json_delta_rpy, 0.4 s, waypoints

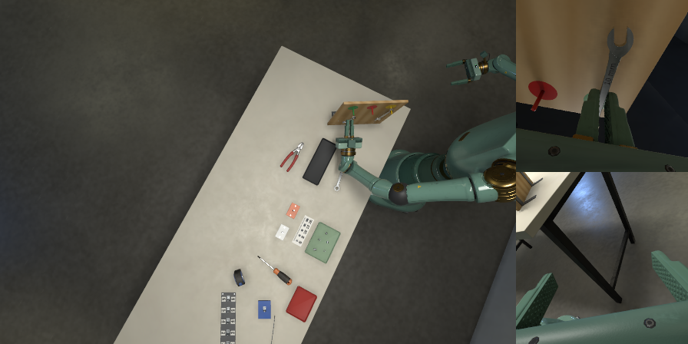R 356 -368 11, 59 69 -42, 67 -71 -23, 110. L 549 313 182, 69 -62 37, 66 75 2, 8. Base. Camera 537 925 1434, 11 -11 -99, -69 -72 1

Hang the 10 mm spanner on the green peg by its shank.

{"right": {"position": {"x": 0.0, "y": 0.0, "z": -0.1}}, "left": {"position": {"x": 2.0, "y": -1.2, "z": 0.6}, "rotation": {"roll": 0.0, "pitch": 0.1, "yaw": 0.1}, "grip": 0.00}}
